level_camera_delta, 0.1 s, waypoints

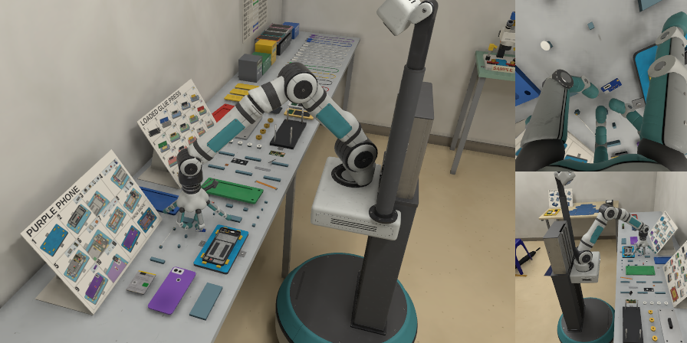R -203 1010 1145, 0 100 0, -13 0 -99, 25, tips 0 -20 133, 110 -35 132, 12 16 133, -12 16 133, -113 -37 129. Base. Camera 1033, 0 57 82, 100 -1 0

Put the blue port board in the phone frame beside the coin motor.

R517519493500502500499t500500500i503499496m500500500r500500500l501500501 B500500500
